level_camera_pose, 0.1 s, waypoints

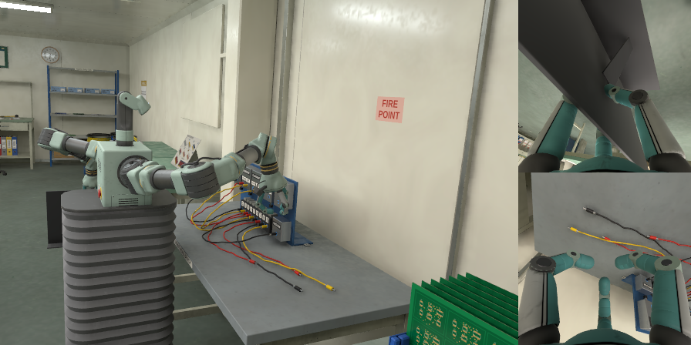R 89 392 1415, 26 96 13, -45 0 89, 34, tips 0 -25 133, 21 12 132, -22 12 133. L -859 598 2219, -12 97 23, 43 26 -87, 0, tips 0 7 147, 5 -6 146, -4 -6 145. Base. Camera 650, 1 18 98, 100 -6 0
R522598604526596513455500589034t500500500i500500500m500500500 L285649805488597523543526413000t500500500i500500500m500500500 B500500500

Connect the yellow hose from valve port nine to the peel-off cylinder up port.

R523598603526596513455500589034 L285648805488597523543526414058t500462468i460526451m538526454 B500425500
